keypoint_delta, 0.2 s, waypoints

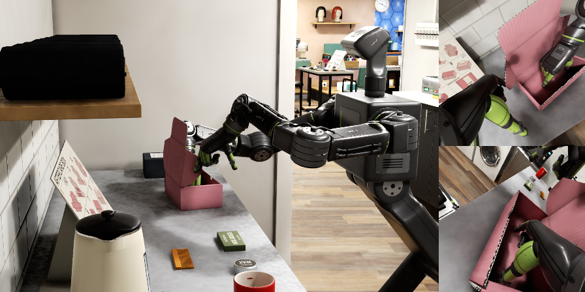R -86 564 1954, -2 100 -1, 23 -1 -97, 74, tips 15 -15 121, 15 105 124, 6 44 74, -10 40 66, -21 39 60. L -13 435 1787, 6 97 22, 99 -7 7, 72, tips 16 12 123, 14 -106 123, 6 -43 74, -10 -40 66, -22 -39 60. Base. Camera 576, 0 20 98, 100 0 0

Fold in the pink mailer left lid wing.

R500517500506499490499501518t497508502i501486503m500500501r499500500l500500500 L511502529468514482477491484t500500500i501500500m500500500r499501500l500500499 B500500500
